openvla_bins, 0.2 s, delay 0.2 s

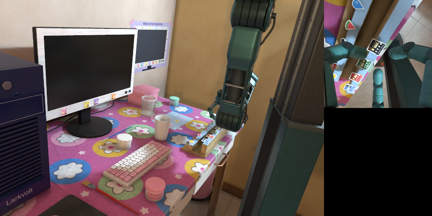R 279 67 1159, -10 92 38, 84 28 -46, 41, tips 0 -29 136, 25 14 137, -25 14 136. Base. Camera 548, 11 -93 -36

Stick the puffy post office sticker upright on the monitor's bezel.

127 144 134 124 125 127 70 128 128 128 128 128 128 128 128 128 128 128 128
